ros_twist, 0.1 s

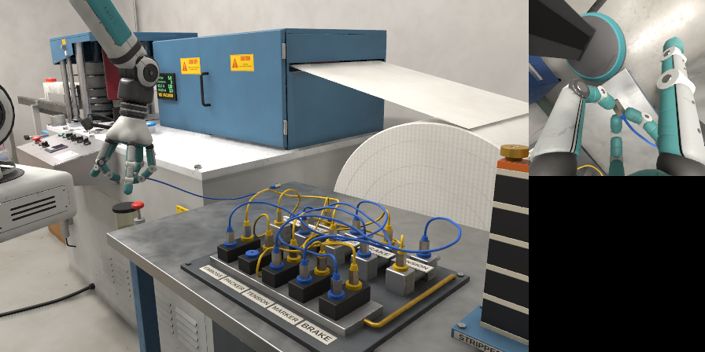R 387 35 923, -24 9 -97, 91 -31 -26, 21, tips 0 -17 131, 97 -31 142, 12 15 133, -11 14 133, -92 -30 144. Base. Camera -289 -756 1189, 82 50 -26, 51 -86 -3

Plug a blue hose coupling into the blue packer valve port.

twist: {linear: {x: 0.019, y: -0.049, z: 0.209}, angular: {x: 0.00, y: 0.00, z: 0.00}}
gripper: {position: 0.006}
thumb: {thumb_x: 0.000, thumb_y: 0.000, thumb_z: 0.000}
index: {index_x: 0.000, index_y: 0.000, index_z: 0.000}
middle: {middle_x: 0.000, middle_y: 0.000, middle_z: 0.000}
ring: {ring_x: 0.000, ring_y: 0.000, ring_z: 0.000}
little: {little_x: 0.000, little_y: 0.000, little_z: 0.000}
cmd_vel: {linear: {x: 0.000, y: 0.000}, angular: {z: 0.00}}
